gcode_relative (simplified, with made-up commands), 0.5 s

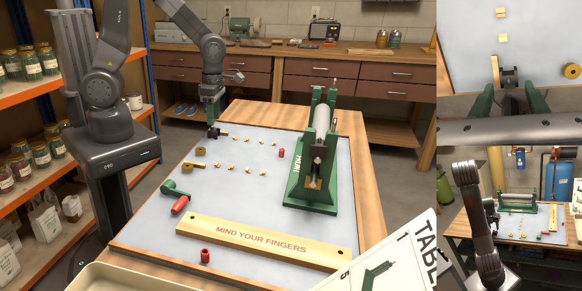R 305 255 82, 0 0 -100, 53 -85 0, 48. Base. Camera 1025 -314 468, -68 56 -47, 64 77 -1

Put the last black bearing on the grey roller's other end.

G91 G1 X-0.1 Y0.3 Z-34.3
